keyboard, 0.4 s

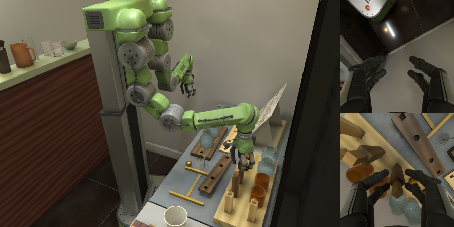R 262 766 830, 0 100 0, -29 0 96, 35, tips 18 -26 146, 18 25 147, -18 25 147, -18 -25 147. L 79 820 1653, 0 100 0, -52 0 85, 51, tips 19 34 146, 18 -34 146, -18 -34 146, -18 33 146. Base. Camera 878, -3 51 86, 100 6 0

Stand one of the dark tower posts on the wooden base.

R> x15 thumb 0 5 0 index 0 -6 0 middle 0 -6 0 ring 0 6 0
